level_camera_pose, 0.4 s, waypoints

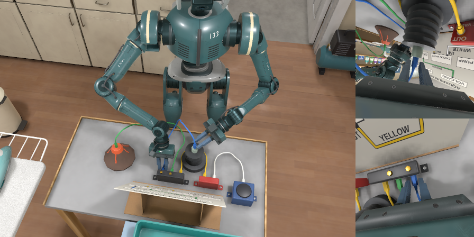R -82 1349 714, 1 92 -40, -98 9 17, 22. L 76 1239 772, -81 35 -47, 50 1 -87, 22. Base. Camera 1393, -1 80 59, 100 1 0
R480837428501592460402509517022 L519810443419535453550501413022 B500500500

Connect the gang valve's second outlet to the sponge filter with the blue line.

R476821435502592461402509517046 L533802448419535453550500414046
